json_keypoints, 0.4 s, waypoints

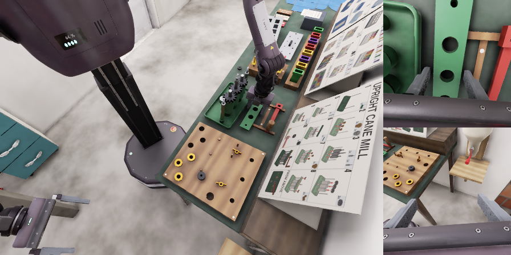R 462 -283 213, 47 67 -57, 82 -57 0, 110. L 351 521 -2, 0 0 -100, 91 41 0, 60. Base. Camera 680 18 766, -47 20 -86, 53 84 -9
{"right": {"points": [405.5, -363.7, 282.2, 408.4, -245.9, 213.3, 515.1, -320.1, 213.5]}, "left": {"points": [351.0, 520.5, 117.8, 387.1, 537.2, -2.4, 313.9, 503.9, -2.1]}, "base": [0.0, 0.0, 0.000]}

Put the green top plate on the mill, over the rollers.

{"right": {"points": [405.8, -363.7, 282.0, 408.7, -245.9, 213.2, 515.4, -320.1, 213.4]}, "left": {"points": [351.0, 520.3, 117.8, 375.9, 531.8, -2.2, 325.4, 508.8, -2.1]}, "base": [0.1, -0.1, 0.000]}
